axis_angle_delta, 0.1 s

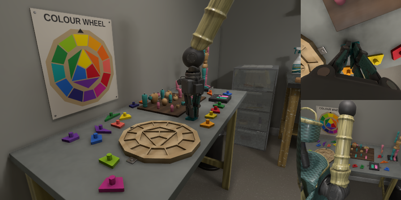R 560 27 32, -1 0 -100, -27 -96 0, 8. Base. Camera 62 570 297, 80 -53 -27, -56 -83 -4

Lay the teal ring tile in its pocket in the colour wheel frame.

position: 0.0 0.0 0.0; gripper: 0.0
base: 0.0 0.0 0.0
